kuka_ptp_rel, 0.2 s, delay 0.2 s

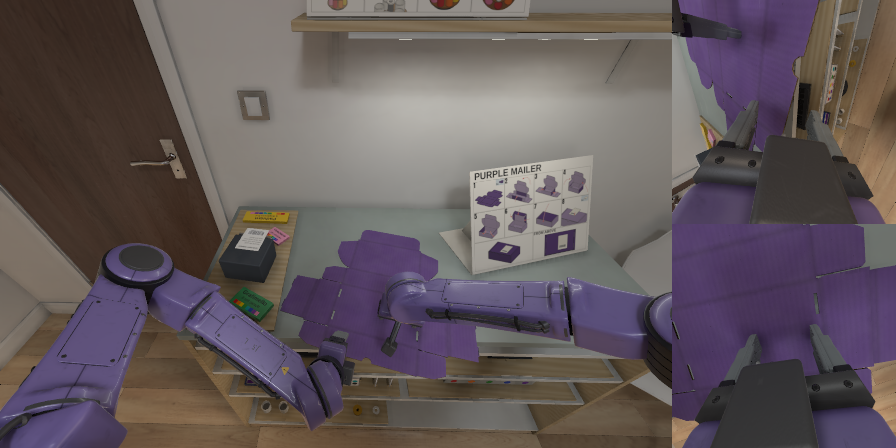R joints 100 19 59 98 -90 -69 109, 531 -40 839, 37 -1 -93, -4 -100 0, 71. L joints 85 35 59 132 -129 -97 54, 414 85 827, 67 -2 -74, -74 0 -67, 70. Torso joints 740. Base. Head 14 41. Camera 132 20 1465, 74 19 -65, 24 -97 0

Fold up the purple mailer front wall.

R: GRIP(71.2)
L: PTP_REL {A1 0.07, A2 -0.08, A3 0.01, A4 -0.11, A5 0.07, A6 0.11, A7 -0.06}
